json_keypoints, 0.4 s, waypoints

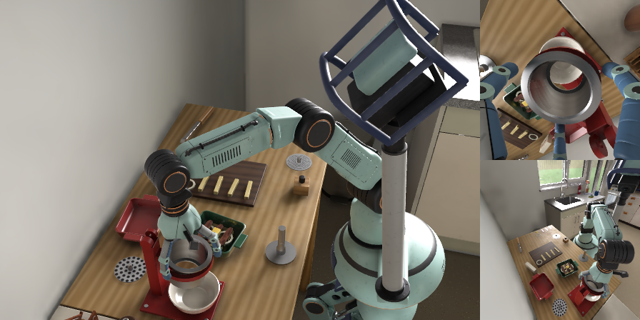R 390 385 185, -7 -3 -100, 98 18 -7, 127, tips 0 -71 146, 62 36 146, -62 36 146. Base. Camera 73 1110 1122, 19 -74 -64, -97 -24 -1
{"arm": {"points": [398.6, 387.6, 304.5, 318.0, 371.4, 190.3, 462.1, 397.7, 179.4], "thumb": [0.0, -71.1, 146.4], "index": [62.1, 35.8, 146.5], "middle": [-62.0, 35.6, 146.3]}, "base": [0.0, 0.0, 0.000]}

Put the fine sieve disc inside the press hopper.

{"arm": {"points": [398.3, 385.7, 321.5, 329.3, 371.5, 206.4, 450.2, 393.6, 197.2], "thumb": [0.0, -60.1, 146.4], "index": [51.0, 29.8, 146.5], "middle": [-51.0, 29.5, 146.3]}}
